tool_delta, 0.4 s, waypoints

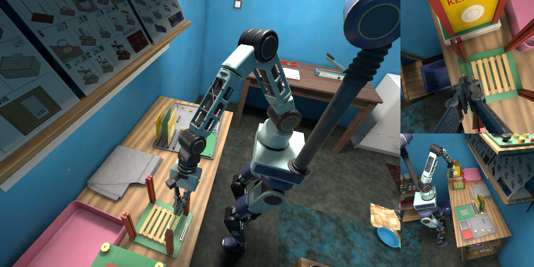R -30 714 352, -13 94 -32, -95 -2 32, 1. Base. Camera 928, 5 68 73, 100 -7 0

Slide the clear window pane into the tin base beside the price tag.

R481500547500499500499 B500500500
